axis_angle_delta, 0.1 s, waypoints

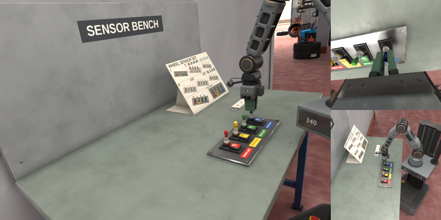R 193 -310 80, 0 0 -100, -87 -50 0, 12. Base. Camera 794 404 435, -28 -90 -34, -93 34 -13

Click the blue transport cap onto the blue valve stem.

position: 0.0 0.0 0.0; rotation: -0.91 -0.33 0.26 0.2; gripper: 2.2
base: 0.0 0.0 0.0
